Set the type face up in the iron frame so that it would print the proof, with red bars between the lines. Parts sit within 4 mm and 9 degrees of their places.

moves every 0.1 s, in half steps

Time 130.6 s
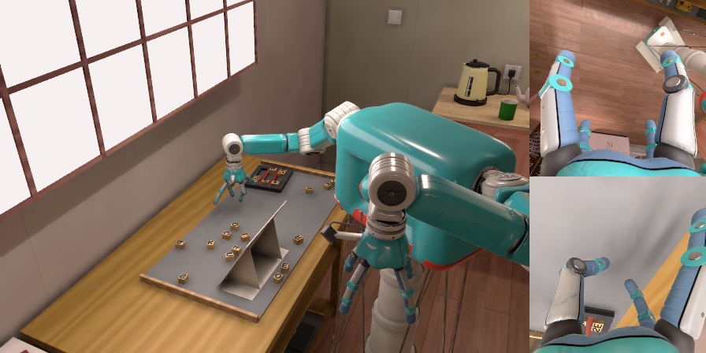C530 R467742644502600500434501575033t500477623i596500608m500523623r402500606e536693656 L546642409500600501445500583126t500573623i573500623m500427623r427500623e612618403

R455498377500540500500
R455498377500540500500e431524444
R457498377500538500500e428508450
R458498378500540500500e428506441
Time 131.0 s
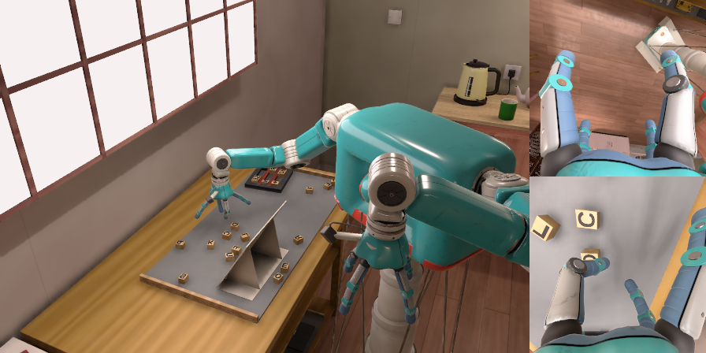C530 R457742617502600500458501591033t500477623i596500608m500523623r402500606e520698643 L546642409500600501444500583126t500573623i573500623m500427623r427500623e612618403

R456498379501540502500
R456498379500540500500
R457498377500540500500
R458498378501538502500
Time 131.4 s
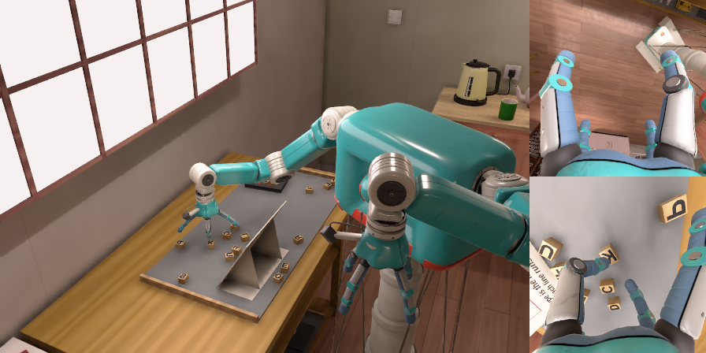C530 R447742590502600500488500599033t500477623i596500608m500523623r402500606e506702623 L546642409500600501445500583126t500573623i573500623m500427623r427500623e612618403

R458498378499538503500
R457498377498538501500
R459498380500538500500
R461498386501536502500
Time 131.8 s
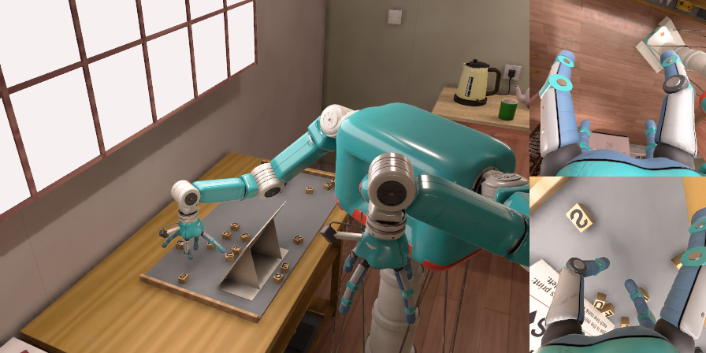C530 R436742559501600500520500598033t500477623i596500608m500523623r402500606e496700598 L546642409500600501445500583126t500573623i573500623m500427623r427500623e612618403

R466498401501532502500
R478498435498520501500
R491498467498510501500
R497498488
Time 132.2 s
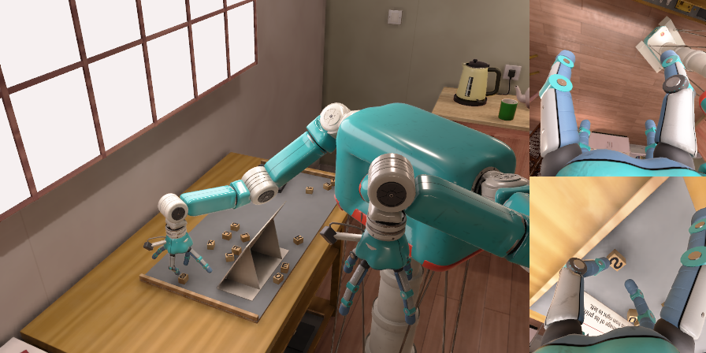C530 R430743544501600500537500593033t500477623i596500608m500523623r402500606e491694582 L546642408500600501445500583126t500573623i573500623m500427623r427500623e612618403

hold
hold
hold
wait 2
R502496504
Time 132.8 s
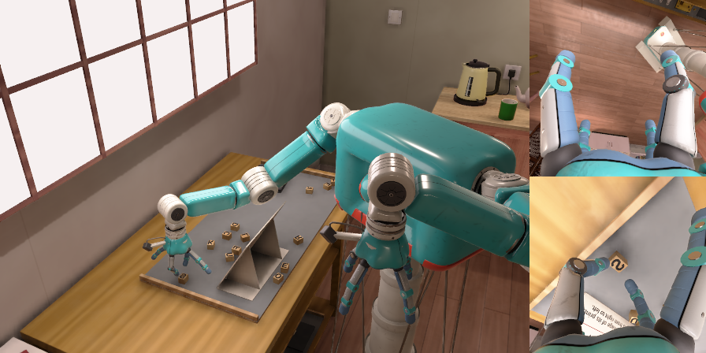C530 R430743543500600500537500593033t500477623i596500608m500523623r402500606e491693582 L546642409500600501445500583126t500573623i573500623m500427623r427500623e612618403

hold
hold
hold
R503504501
R503512501
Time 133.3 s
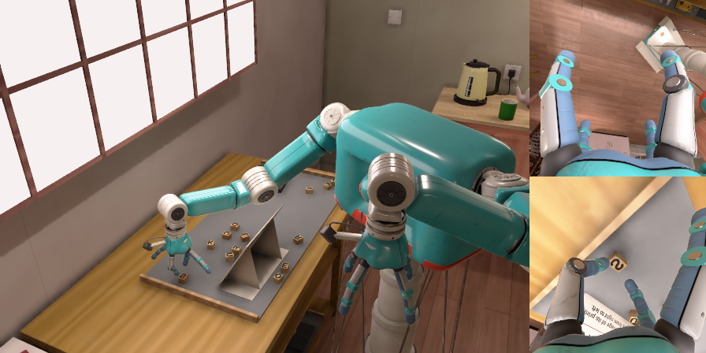C530 R430743543500600500537500593033t500477623i596500608m500523623r402500606e491694582 L546642409500600501445500583126t500573623i573500623m500427623r427500623e612618403

R505520502501498502500
R505524502501496502500
R503524501
R502518499
